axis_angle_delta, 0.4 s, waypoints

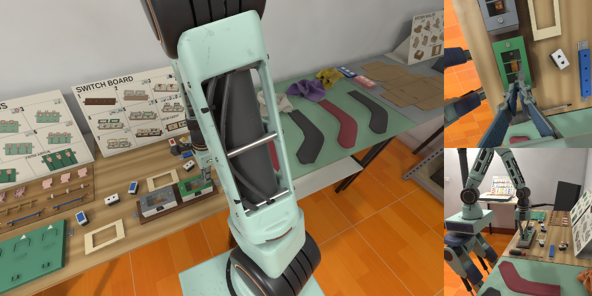R 376 10 73, 0 0 -100, 100 7 0, 7. Base. Camera -8 106 687, 60 -25 -76, -38 -93 0

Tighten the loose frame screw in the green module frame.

position: 0.0 0.0 0.0; rotation: 0.00 0.00 -1.00 55.4; gripper: 0.0
base: 0.0 0.0 0.0
